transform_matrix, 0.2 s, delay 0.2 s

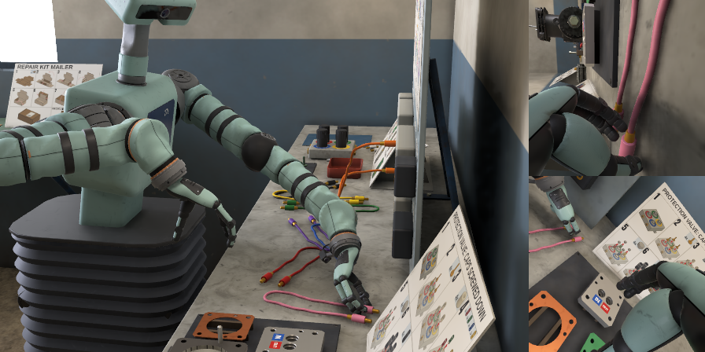R 319 -387 205, 0 0 -100, 100 0 0, 81, tips 13 -10 103, 18 89 104, 3 90 105. L 593 -222 13, 57 -28 -77, 30 95 -12, 27, tips 12 -19 104, 18 -59 105, 4 -59 105. Base. Camera 654 -1527 659, -18 94 -28, 98 19 -2
right matrix: -0.001 1.000 -0.002 0.319 1.000 0.001 0.001 -0.387 0.001 -0.002 -1.000 0.205; gripper: 0.081; thumb: 0.013 -0.010 0.103; index: 0.018 0.089 0.104; middle: 0.003 0.090 0.105
left matrix: -0.762 0.298 0.575 0.593 0.161 0.947 -0.277 -0.222 -0.627 -0.118 -0.770 0.013; gripper: 0.027; thumb: 0.012 -0.019 0.104; index: 0.018 -0.059 0.105; middle: 0.004 -0.059 0.105
base: 0.000 0.000 0.000

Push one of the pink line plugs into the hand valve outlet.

right matrix: -0.001 1.000 -0.001 0.320 1.000 0.001 0.001 -0.387 0.001 -0.001 -1.000 0.204
left matrix: -0.762 0.297 0.575 0.593 0.162 0.948 -0.275 -0.222 -0.627 -0.117 -0.770 0.013; gripper: 0.016; thumb: 0.013 -0.025 0.104; index: 0.018 -0.055 0.105; middle: 0.004 -0.054 0.105
